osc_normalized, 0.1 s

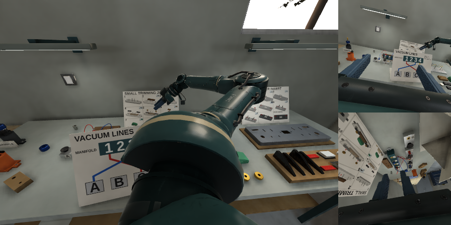R 225 -645 260, 70 13 -70, -19 98 -1, 28. L 383 111 400, 28 -96 -7, -96 -28 -3, 110. Base. Head -79 32. Camera 46 -88 574, 16 -84 -52, -98 -18 0

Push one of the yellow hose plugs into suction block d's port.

[0.000, 0.000, 0.000, 0.000, 0.000, 0.000, 0.50, 0.000, 0.000, 0.000, 0.000, 0.000, 0.000, -1.00, -0.130, -0.063, 0.019, 0.000, 0.000]
